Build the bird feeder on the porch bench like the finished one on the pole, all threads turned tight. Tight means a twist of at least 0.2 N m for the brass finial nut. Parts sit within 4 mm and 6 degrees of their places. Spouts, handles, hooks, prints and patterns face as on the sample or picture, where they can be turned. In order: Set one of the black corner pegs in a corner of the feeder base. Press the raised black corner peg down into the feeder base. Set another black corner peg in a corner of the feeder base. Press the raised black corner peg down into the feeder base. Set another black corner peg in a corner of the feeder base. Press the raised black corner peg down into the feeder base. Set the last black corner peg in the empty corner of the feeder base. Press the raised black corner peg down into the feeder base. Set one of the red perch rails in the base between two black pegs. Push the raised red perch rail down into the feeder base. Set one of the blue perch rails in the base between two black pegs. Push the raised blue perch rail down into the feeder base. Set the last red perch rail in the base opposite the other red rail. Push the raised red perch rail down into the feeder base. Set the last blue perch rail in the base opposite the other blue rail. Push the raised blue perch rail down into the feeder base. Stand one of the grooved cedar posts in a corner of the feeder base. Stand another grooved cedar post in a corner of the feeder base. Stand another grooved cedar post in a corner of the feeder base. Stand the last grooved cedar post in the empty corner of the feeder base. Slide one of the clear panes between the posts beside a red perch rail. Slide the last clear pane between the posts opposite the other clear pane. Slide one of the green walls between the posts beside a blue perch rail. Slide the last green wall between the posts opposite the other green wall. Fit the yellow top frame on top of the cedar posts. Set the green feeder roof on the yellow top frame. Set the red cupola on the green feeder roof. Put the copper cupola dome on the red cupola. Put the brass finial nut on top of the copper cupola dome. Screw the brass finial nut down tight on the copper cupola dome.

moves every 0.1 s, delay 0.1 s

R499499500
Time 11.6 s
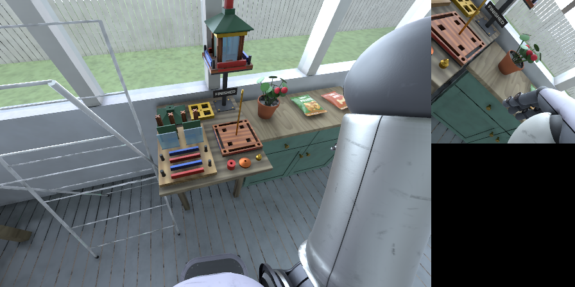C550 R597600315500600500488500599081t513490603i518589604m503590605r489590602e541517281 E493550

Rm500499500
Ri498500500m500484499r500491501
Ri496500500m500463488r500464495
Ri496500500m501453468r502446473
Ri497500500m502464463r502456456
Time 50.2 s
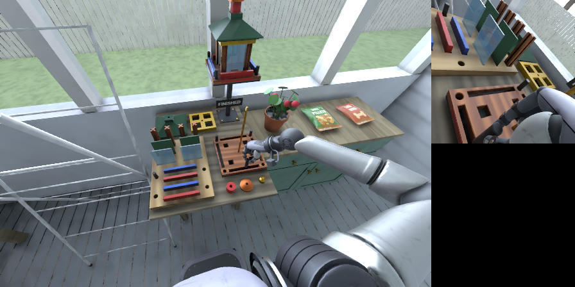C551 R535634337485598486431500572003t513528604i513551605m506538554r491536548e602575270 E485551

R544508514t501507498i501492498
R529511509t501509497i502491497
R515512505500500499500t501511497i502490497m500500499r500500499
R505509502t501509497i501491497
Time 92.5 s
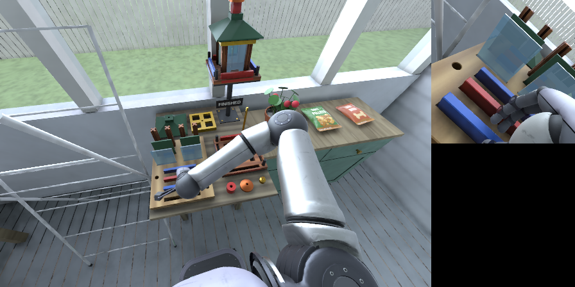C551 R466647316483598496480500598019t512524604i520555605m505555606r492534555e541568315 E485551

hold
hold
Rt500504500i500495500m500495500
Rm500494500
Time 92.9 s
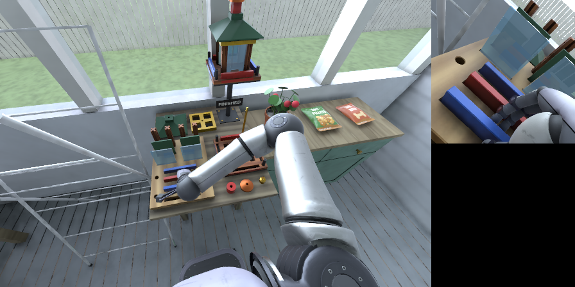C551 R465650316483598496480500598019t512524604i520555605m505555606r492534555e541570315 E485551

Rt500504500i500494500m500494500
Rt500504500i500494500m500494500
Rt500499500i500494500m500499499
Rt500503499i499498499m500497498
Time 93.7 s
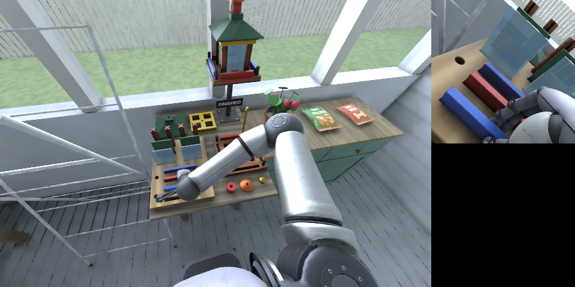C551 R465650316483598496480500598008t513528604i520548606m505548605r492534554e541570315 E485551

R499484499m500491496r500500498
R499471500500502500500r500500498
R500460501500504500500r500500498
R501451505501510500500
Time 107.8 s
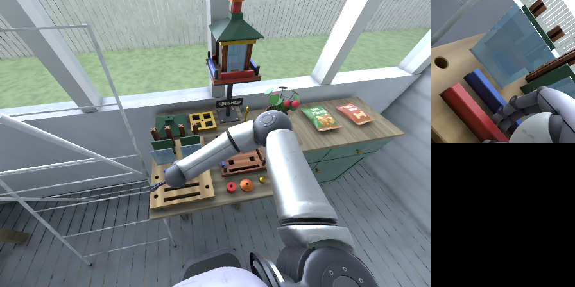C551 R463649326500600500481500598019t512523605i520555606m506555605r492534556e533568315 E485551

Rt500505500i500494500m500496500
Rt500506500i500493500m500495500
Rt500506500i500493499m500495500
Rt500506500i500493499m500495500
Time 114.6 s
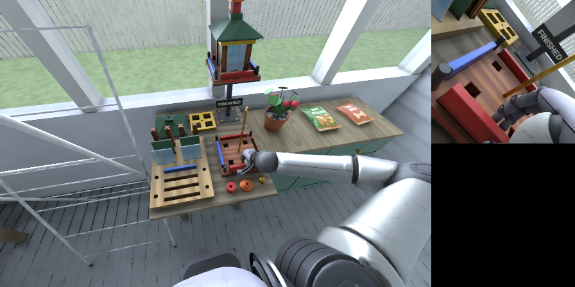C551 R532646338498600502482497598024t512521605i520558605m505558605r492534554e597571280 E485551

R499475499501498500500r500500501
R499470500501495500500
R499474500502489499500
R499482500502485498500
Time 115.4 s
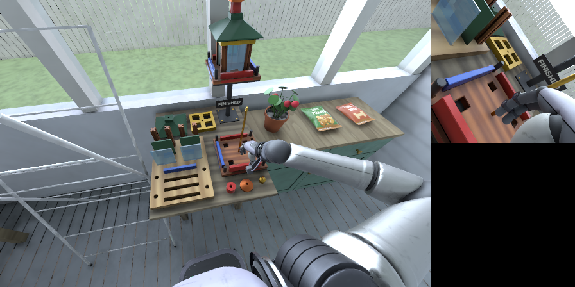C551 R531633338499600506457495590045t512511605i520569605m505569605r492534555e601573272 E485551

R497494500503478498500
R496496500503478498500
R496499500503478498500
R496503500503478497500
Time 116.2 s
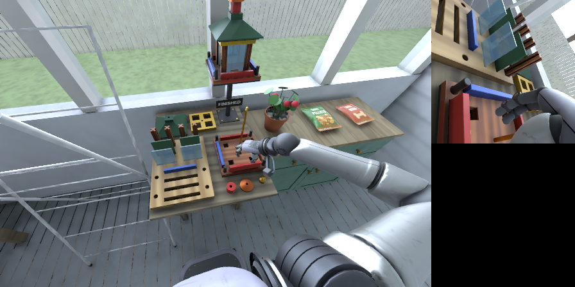C551 R530633338499599513417493555045t512511605i520569605m505569605r492534555e602574270 E485551

R503505497504478498500
R502505499504478498500
R501506500503478497500
R500506501503478497500
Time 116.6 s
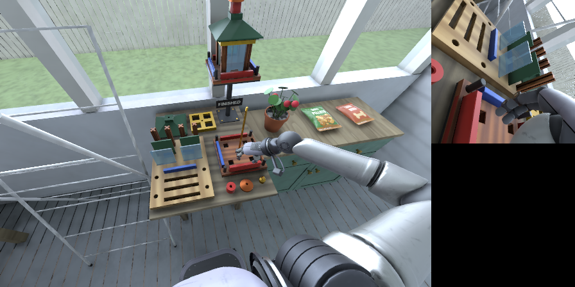C551 R531635338498599517405493531045t512511605i520569605m505569605r492534555e601574271 E485551

R500507501503479498500
R500506501503480498500
R500506501503482498500
R499506501502485498500
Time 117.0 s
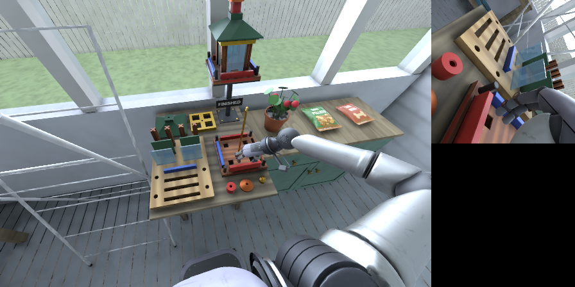C551 R531637338496598519400495505045t512511605i520569605m505569605r492534555e599572275 E485551

R499506501501489499500
R499507501501494499500
R500508500
R500509499500499499500
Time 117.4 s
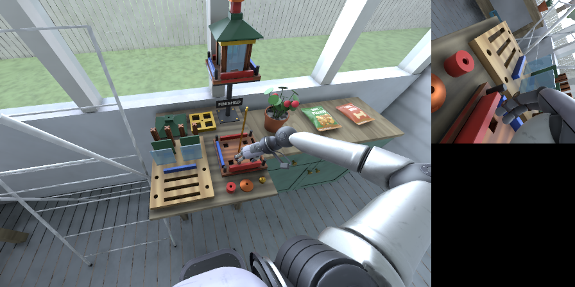C551 R531640339495598520400496493045t512511605i520569605m505569605r492534555e598570279 E485551

R500509499
R499509500
R499511500
R499513500t501500500
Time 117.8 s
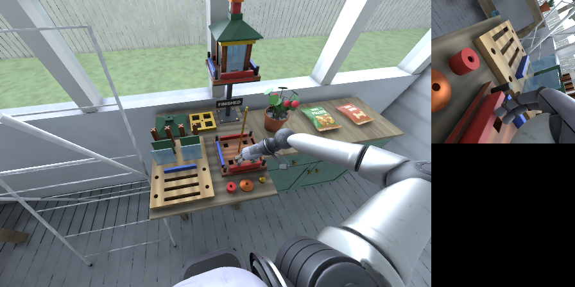C551 R531643339495598520400497492046t512510605i520568605m505569605r492534555e597570281 E485551

R500514500
R500514500
R500514500499500499500i501501500
R501516500e497506506
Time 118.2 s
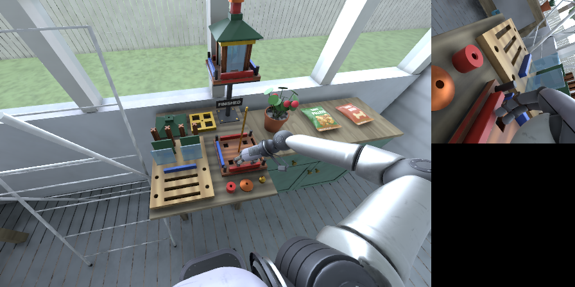C551 R531645340495598521400497492046t512509604i519568605m505569605r492534555e596570283 E485551

Rt502501500
hold
R501516501t503502501i501502501
Rt503502501
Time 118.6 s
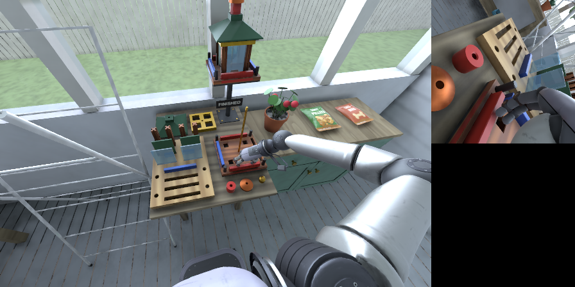C551 R531645340496598521400497492047t512509604i519568605m505569605r492534555e596570284 E485551

R501516500499500499500i502502501
hold
Rt503503501i502503501
Rt503503501
Ri501504501
R501513500t503503500
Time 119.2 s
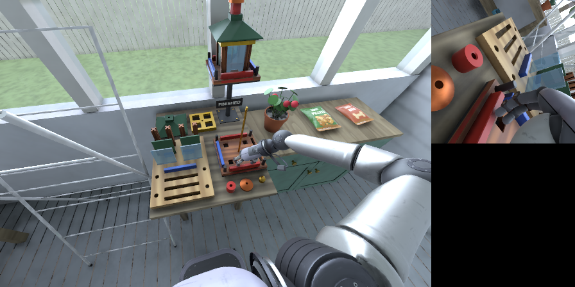C551 R531645341496598521400498493047t512509605i520567605m505569605r492534555e596570284 E485551

R500509500499500500500t504504500
R500504500500500500500
R499500499i501504501
R497494499
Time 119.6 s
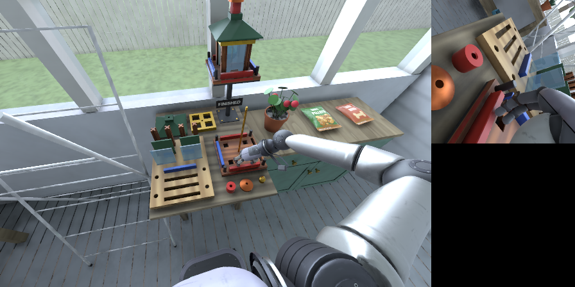C551 R531644340496598521400497492046t513510605i520569605m505569605r492534555e596570282 E485551

R495487497500501500500
R490475495500505500500t499500500i500500499
R484468491500509500500t498498500i499498499
R477466489500515500500t497498500i499497499
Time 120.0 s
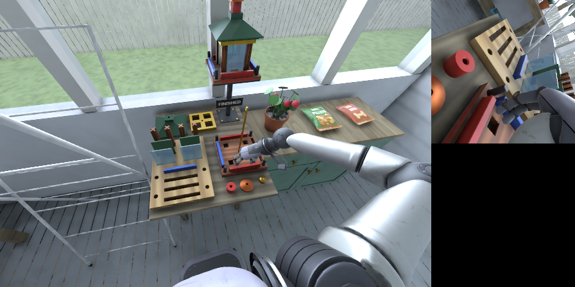C551 R529639338497598520400497496045t515512605i521571606m505569605r492534555e597570280 E485551

R472470489500519500500t498498500
R468475489499521500500i500499500
R464481489499522500500t500504500i500496500m500496500
R461487490499522501500t500512500i500488500m500488500
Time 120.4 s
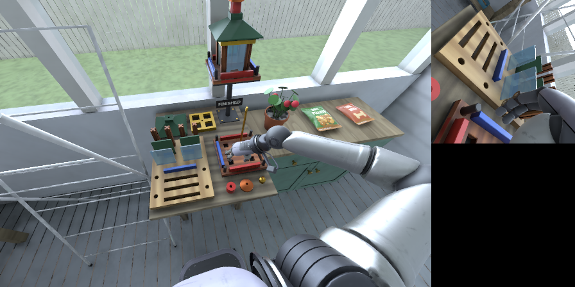C551 R520629334502598520402498518045t513511605i520569605m505569605r492534555e598568278 E485551

R459493490499522501500i500488500e481480526
R459498491499522501500t500501500i500499500m500499500e473480532
R458501492499522500500t500507498i500497499m500497499r500500499e469485536
R458503493500522501500t500501499i500499500m500499500r500500501e462488538
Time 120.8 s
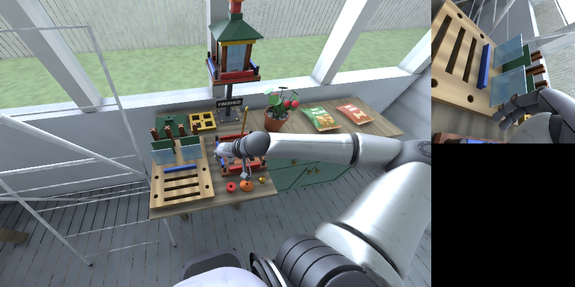C551 R506627331507598518410499543028t513519605i520560605m505560605r492534555e592561286 E485551

R457505493500523501500t500508498i499495499m500495499r500500499
R458507494500523501500t501511497i499494499m500494498r500500497
R458508494499522501500t501514496i499493498m500493498r500500497
R459510495499522501500t500496501i500502501m500501501r500500501
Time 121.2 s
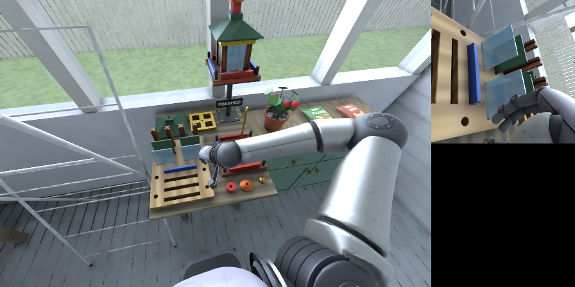C551 R492629328512598515425499566013t513529602i519554604m505554603r492534553e576557300 E485551

R459511496500522501500t500498501i500501501m500500501r500500501
R459512497500522501500t499491503i501503502m500503502r500500502
R459512498500522501500t500501501i500499500m500499500
R460513499499522500500t499496502i501500501m500501501r500500501e441515513
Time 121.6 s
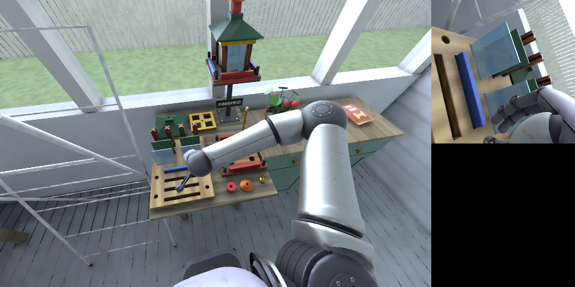C551 R477633327514598511445499584016t513526603i520555605m505554605r492534555e556558311 E485551

R461514501499522500500
R464514506499520500500i500501500
R469514511500518500500t500499500
R480512518500514500500
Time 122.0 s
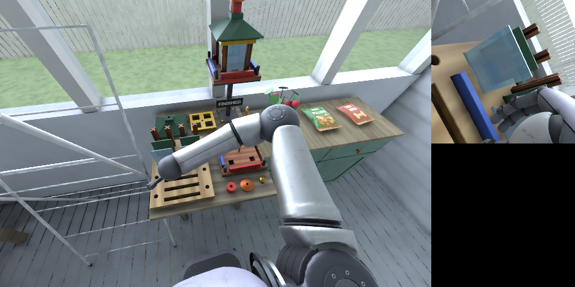C551 R464638328517598505469500595019t513524605i520555606m505555605r492534555e535563314 E485551

R490510523500510500500
R498508520
R502506513
hold
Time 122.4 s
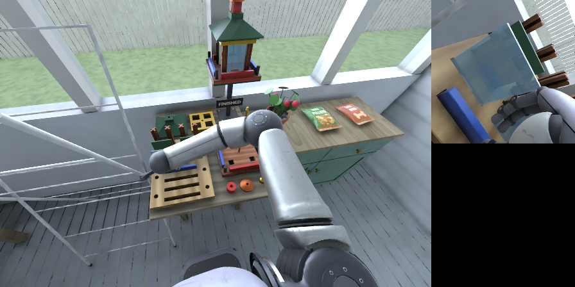C551 R460642335517598503480501598019t513524605i520556605m505555605r492534555e527567314 E485551

R501501501
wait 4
R500500499
hold
hold
R500507499e502508501
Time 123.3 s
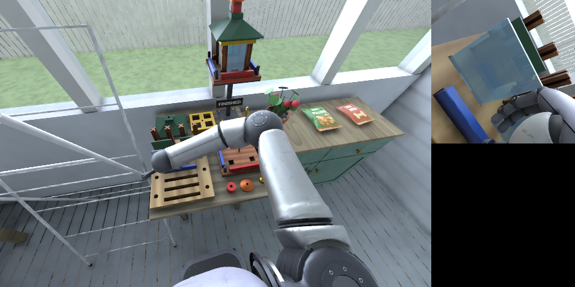C551 R461642336517598503480500598019t513524605i520556605m505555605r492534555e528567314 E485551

R500514499e499511500
R500518499501501500500e497512500
R500518500
R500510500
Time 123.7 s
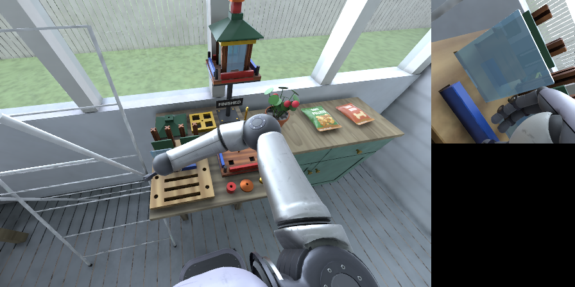C551 R461646336517598503480500598019t513524605i520556605m505555605r492534555e527570314 E485551

R500506499
hold
Rt500505500i500496500m500495500
Ri500495500
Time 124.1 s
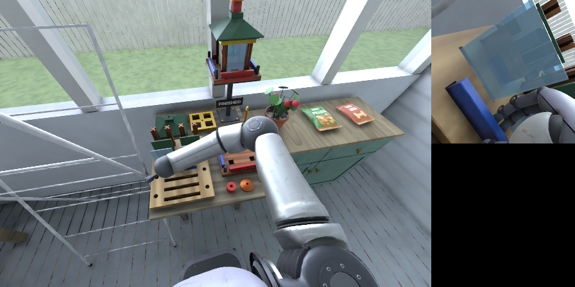C551 R461649336517598504481500598019t513524605i520556605m505555605r492534555e526572314 E485551

Rt500506500i500495500m500494500
Rt500505500i500495500m500494500
Rt500500499i500495500m500499500
Rt500503499i500499500m500498499
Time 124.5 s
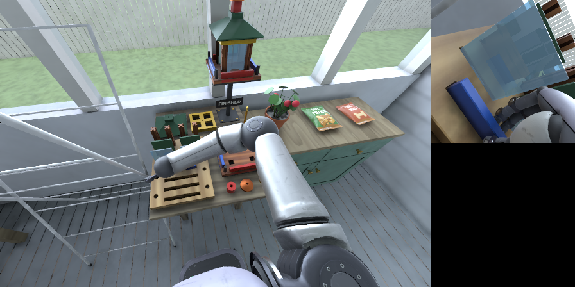C551 R461649336517598504481500598010t513528605i520550606m505550606r492534555e526572314 E485551

Rt501510497i500497499m500496498r500500499
Rt502517495i499495498m500493497r500500498
R500498499t502520493i499492497m500491496
R500492499t502518493r500500498
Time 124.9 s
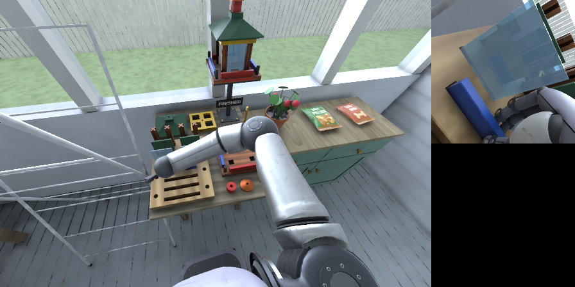C551 R461649336517598504481500598008t513529605i520549606m505549606r492534554e526572314 E485551

R500486499i498491496m499490495r500500498
R500480495r500500498
R503478490r500500498
R513479482500499500500
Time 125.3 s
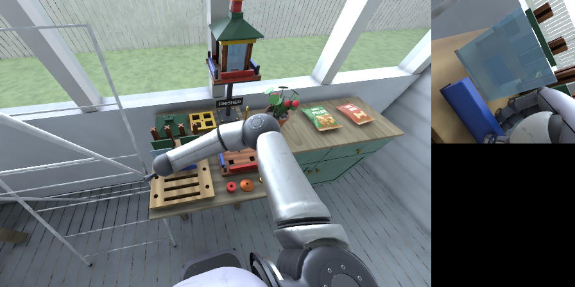C551 R461645336517598504481499598007t513530604i520549605m506549606r492534552e527569314 E485551

R525481478500498500500i499492497r500500498e527486501
R540481481500493500500e547486500
R550479488500488500500
R553478496500483501500r500501498
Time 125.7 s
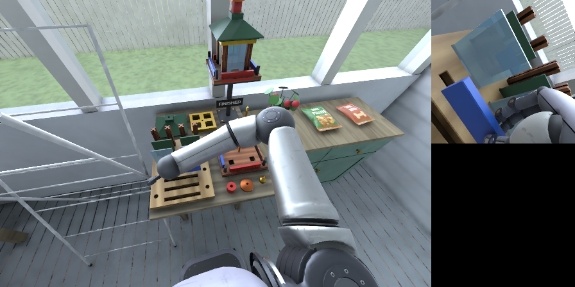C551 R469639330517598505478499597007t513530604i520549605m505549606r492534550e536564315 E485551

R552477502499481500500
R550477506499479500500
R549477508500479500500
R549478510500479500500r500501499
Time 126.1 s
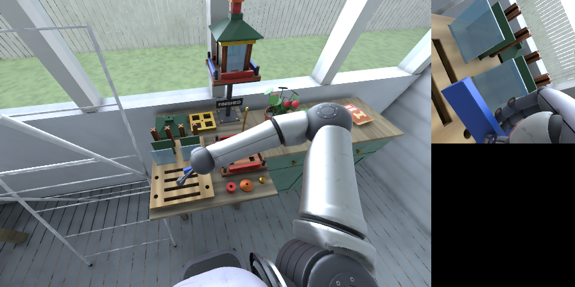C551 R488631330515599508456500590007t513530604i520549605m505549606r492535548e562558309 E485551

R548478512500479500500e566508454
R548478513500479500500
R548477514500479501500
R547477515501479501500
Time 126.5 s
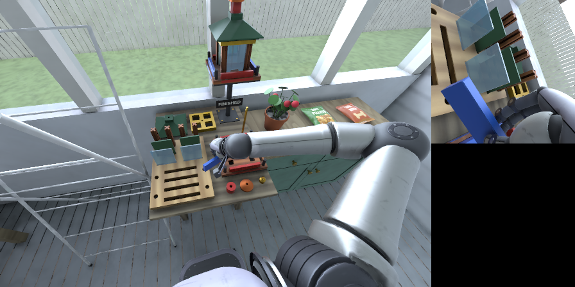C551 R505623334512599511435499576007t513530604i520549605m505549606r492536547e585559293 E485551

R547477516501478500500
R547478518501478500500
R547478519500478500500
R546478520500478500500
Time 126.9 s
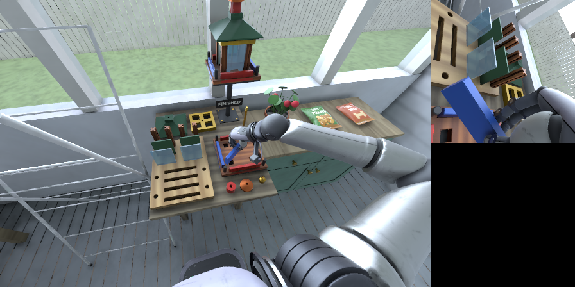C551 R522615341507599514417498556007t513530604i520549605m505549606r492536547e598567278 E485551

R544477521500478500500
R543477523501478500500
R541480525501479500500
R535486528501480500500
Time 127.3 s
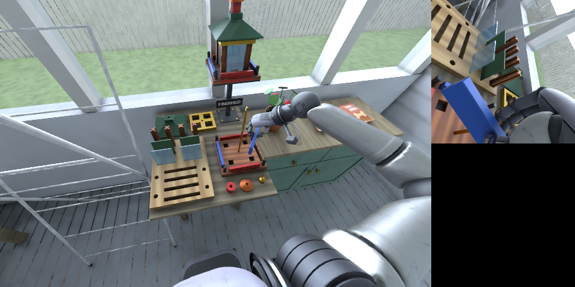C551 R539607348503599515406497533007t513530604i520549605m505549606r492536547e600569274 E485551

R528495530500482500500
R517513528500482500500
R508530524501481500500
R501545517501480500500
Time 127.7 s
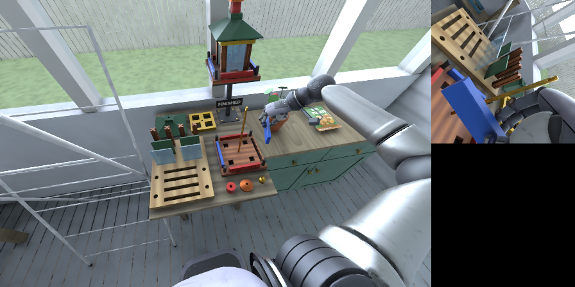C551 R550606358498599515401497510007t513530604i520549605m505549606r492536547e595563282 E485551

R499552512501481500500
R497556507501483500500
R497556504501487500500
R498551502501492499500
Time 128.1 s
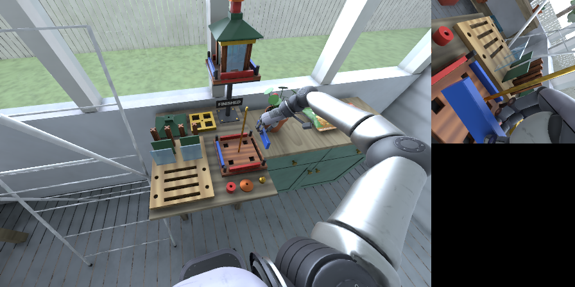C551 R550623364494599515401496487007t513530604i520549605m505549606r492536547e587565292 E485551

R499543501e490519512
R499533500
R499524499500499500500
R499514499
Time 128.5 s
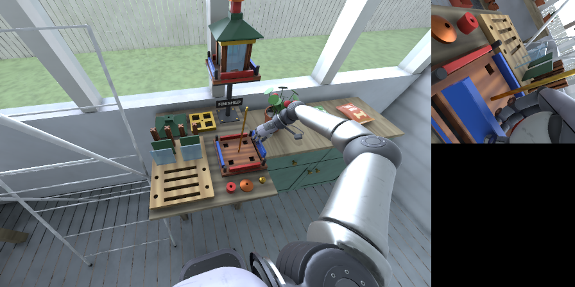C551 R549640364494599515402497479007t513530604i520549605m505549606r492536547e583571297 E485551

hold
hold
hold
hold
R500500499502501500500
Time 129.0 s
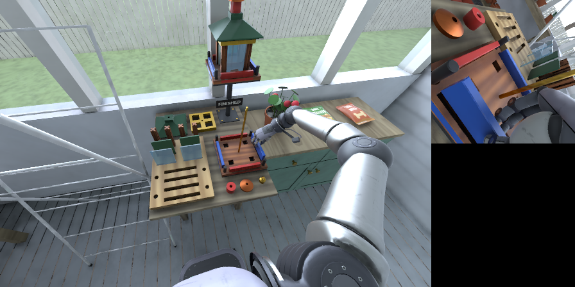C551 R549644365493599515402496479007t513530604i520549605m505549606r492536547e582573298 E485551

R500502500503501501500
R500503500
R499504500
R499505499
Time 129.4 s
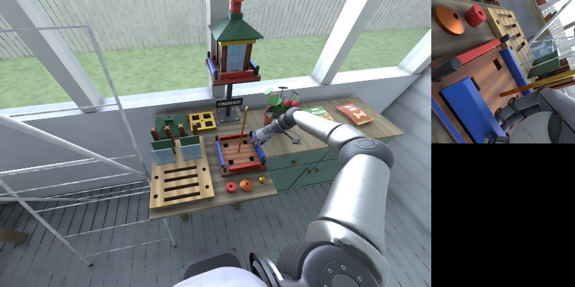C551 R549645365492598517402496479007t513530604i520549605m505549606r492536547e582573298 E485551

R499505499
R500503499
hold
hold
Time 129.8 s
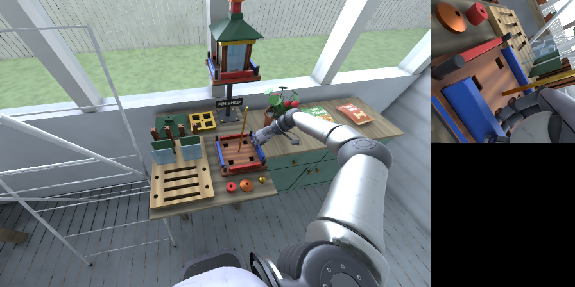C551 R549646365492598518402496480007t513530604i520549605m505549605r492536547e582574298 E485551

hold
R500500499
R500499499t501513496i498493498m500493497
Rt500505499i499498499m500498499
Rt500499500i500501500m500501500
Rt500498500i501502500m500502500
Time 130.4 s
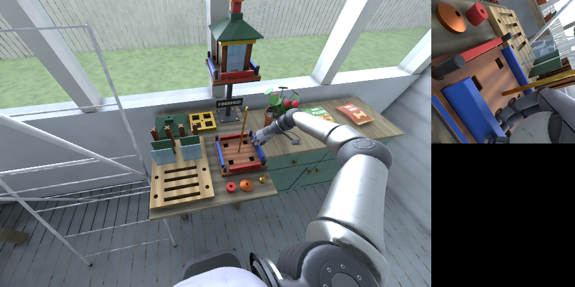C551 R550646365492598517402496479008t513529605i520550605m506550606r492536547e582574298 E485551

Rt500497500i501503500m500503500
R499499499t500496500i500504500m500504500
Rt500495500i500505500m500506500r500499504
Rm500504500
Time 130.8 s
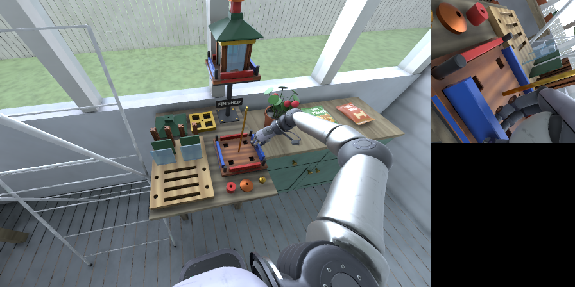C551 R550646365492598517402496479016t513525605i520554605m506554606r492536547e582574298 E485551

R499499499r500500505
Rr500499505
R499498499t500497500i499503500m500503500
R499492499t500488500i499511500m500511500r500499503
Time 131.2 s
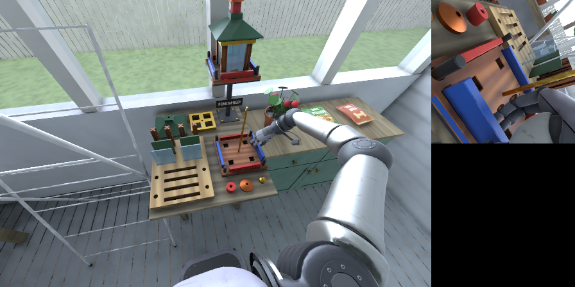C551 R549646365492598517402496479022t512522605i520557605m506557606r492534553e582574298 E485551

R499485499501501500500t500488500i500511500m500512500
R498478500501504500500
R498476500501507499500
R497479501501512499500
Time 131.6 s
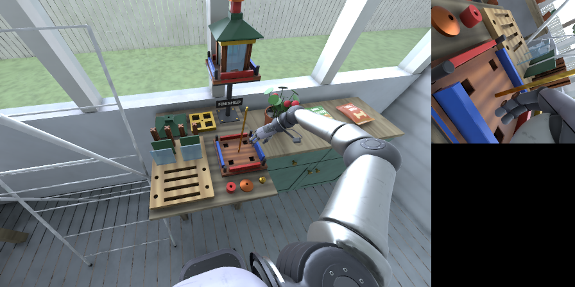C551 R549641365493598518402496482044t512511605i520568605m506568606r492534555e584572296 E485551

R496484501502517499500i500501500
R495488502503520499500
R495490503503522498500
R494491503503522498500
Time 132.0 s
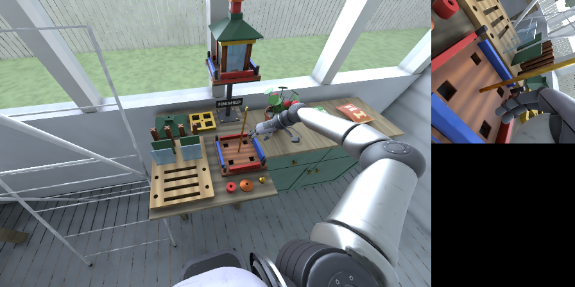C551 R548635366499598522400498503046t512510605i520569605m506569606r492534555e588568292 E485551

R493492504503523498500
R493493505503523499500
R494494506503523499500e504494494
R498495504503522499500
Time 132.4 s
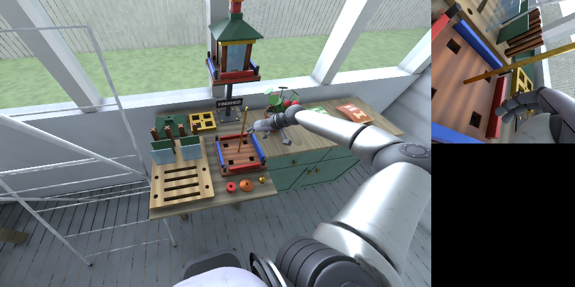C551 R547633368507597524405500530046t512510605i520569605m506569606r492534555e591565288 E485551

R502495503503522498500
R505495500503522498500
R506497498503523498500
R506499496503523498500
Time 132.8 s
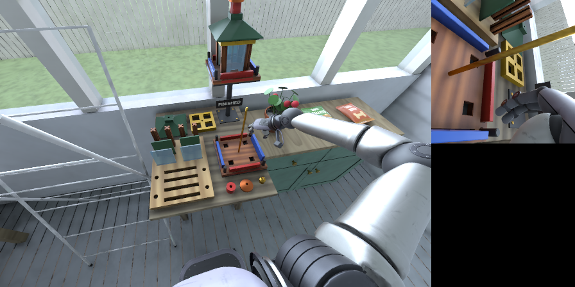C551 R548632369516596524416500555046t512510605i520569605m506569606r492534555e592563286 E485551

R506500496503523498500e502494495
R506501496503523498500
R506503496503523498500
R504505496503523498500
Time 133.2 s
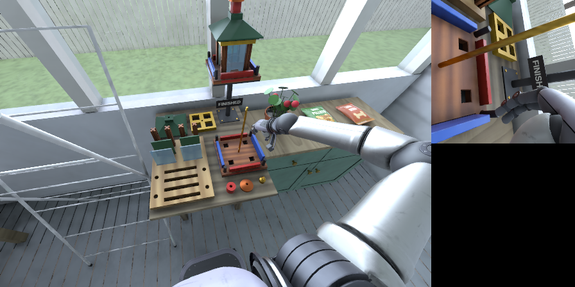C551 R551632367525594522435500576046t512510605i520569605m506569606r492534555e593560284 E485551

R501506496504523499500
R498507497504523499500
R497507497504523498500
R496508497503523498500
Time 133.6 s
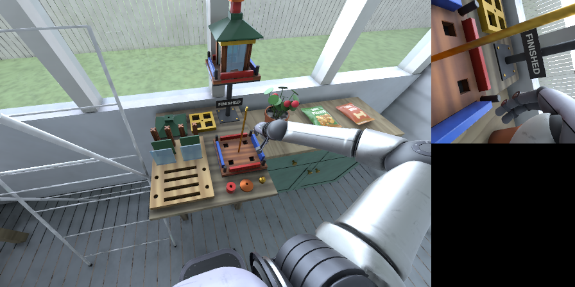C551 R552634366532593517459497591046t512510605i520569605m506569606r492534555e592561286 E485551

R495508498503522498500
R495508498503519499500
R496507498502516499500
R496508498501511499500
